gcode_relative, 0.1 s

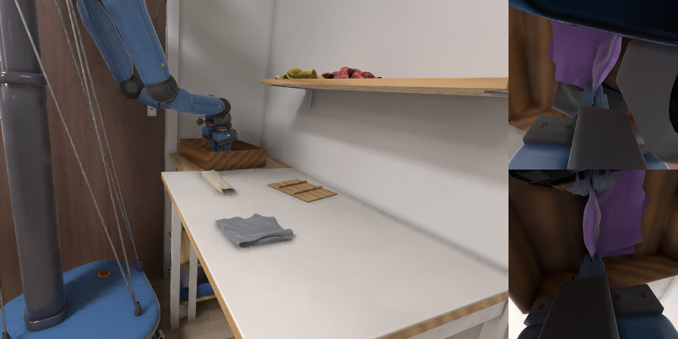R 573 -7 48, 22 5 -97, 97 11 22, 4. L 577 106 54, 22 5 -97, -97 -10 -22, 7. Base. Camera -68 -1113 336, 56 79 -25, 82 -56 8

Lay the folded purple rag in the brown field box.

T1 G91 G1 X-2.7 Y-0.2 Z-0.9 A0.0 B0.4 C0.0 S1.8
T2 G91 G1 X-3.0 Y0.0 Z-0.8 A0.0 B0.0 C0.0 S5.4
